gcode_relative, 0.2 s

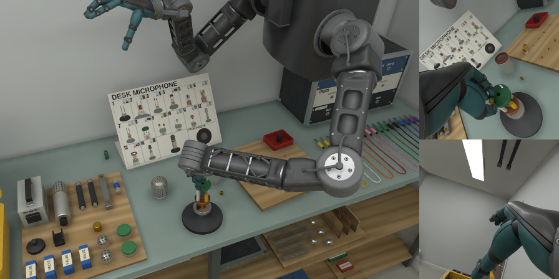R 583 -62 629, 76 31 -57, 61 -7 79, 96, tips 15 -12 123, 21 106 124, 4 106 125, -13 107 122. L 415 123 185, -1 1 -100, 32 95 1, 17, tips 15 -31 124, 24 -64 126, 6 -63 126, -10 -41 63. Base. Camera 734 885 1009, -33 -71 -62, -91 41 2

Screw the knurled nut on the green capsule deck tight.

T2 G91 G1 X-0.5 Y0.2 Z-0.1 A0.0 B-0.1 C21.6 S16.7
